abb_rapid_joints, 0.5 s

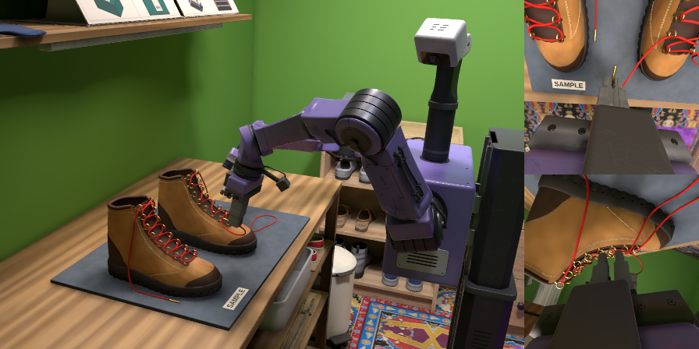R joints 83 35 105 86 -46 -64 122, 579 15 135, 10 81 -57, -85 -23 -47, 12. L joints 164 30 25 115 -28 -67 52, 478 206 146, 22 0 -98, -12 -99 -3, 3. Torso joints 602. Base. Camera 58 1267 671, 30 -89 -34, -94 -33 4
T_ROB_R: MoveAbsJ [82.8,34.8,105.0,86.2,-46.3,-64.4,121.7], vmax, fine, tool0;
T_ROB_R: g_MoveTo 12.1;
T_ROB_L: MoveAbsJ [163.5,29.8,25.3,115.1,-28.0,-66.6,51.8], vmax, fine, tool0;
T_ROB_L: g_MoveTo 3.1;
Set_torso [601.8];
Set_base [0.0,0.0,0.0];

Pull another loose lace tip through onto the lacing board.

T_ROB_L: MoveAbsJ [153.9,38.1,39.1,112.4,-39.2,-71.3,8.9], vmax, fine, tool0;
T_ROB_L: g_MoveTo 0.0;
